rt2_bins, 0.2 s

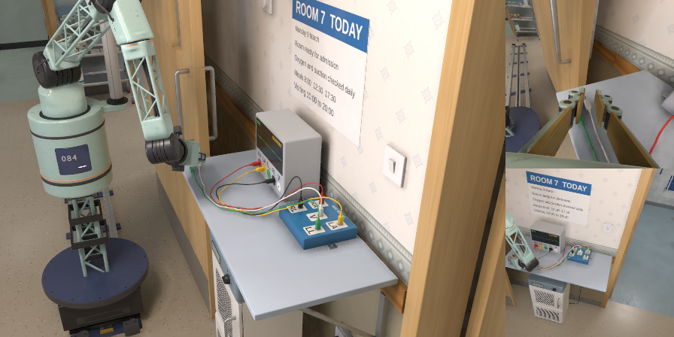R 448 433 54, -74 45 -50, 52 85 0, 24. Camera 2124 82 883, -84 28 -46, 33 94 -2

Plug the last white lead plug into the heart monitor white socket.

0 126 129 116 128 128 128 220
